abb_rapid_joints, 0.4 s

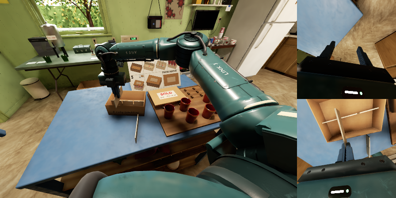R joints 106 17 -106 73 -72 84 82, 537 -77 155, -1 0 -100, -49 -87 0, 2. L joints 103 72 -88 114 -91 90 -123, 445 328 198, 27 0 -96, -24 97 -7, 68. Torso joints 335. Base. Head -27 40. Camera 105 -38 472, 68 -35 -65, -45 -89 0
T_ROB_R: MoveAbsJ [106.0,17.4,-106.0,72.9,-71.6,84.3,81.7], vmax, fine, tool0;
T_ROB_R: g_MoveTo 1.8;
T_ROB_L: MoveAbsJ [102.8,71.7,-88.0,114.4,-90.8,89.7,-122.6], vmax, fine, tool0;
T_ROB_L: g_MoveTo 68.4;
Set_torso [334.8];
Set_base [0.0,0.0,0.0];
Set_head [-27.0,40.2];

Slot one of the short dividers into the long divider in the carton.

T_ROB_R: MoveAbsJ [101.8,12.2,-106.5,56.8,-72.7,85.1,71.7], vmax, fine, tool0;
T_ROB_R: g_MoveTo 0.0;
